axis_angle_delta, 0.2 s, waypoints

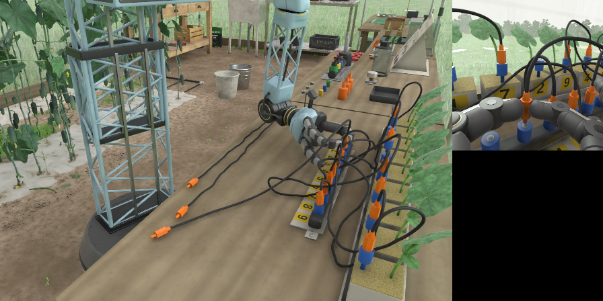R 761 198 82, 99 -12 -4, -12 -99 0, 5, tips 0 -17 158, 30 95 176, 0 11 161, -30 95 176. Base. Camera 1195 -618 495, -66 60 -45, 67 74 1

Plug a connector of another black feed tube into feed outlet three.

position: 0.0 0.0 -0.6; gripper: 0.0; thumb: 0.0 1.9 -1.3; index: 0.0 0.0 0.0; middle: 0.0 -3.1 -2.4; ring: 0.0 0.1 -0.1
base: 0.0 0.0 0.0
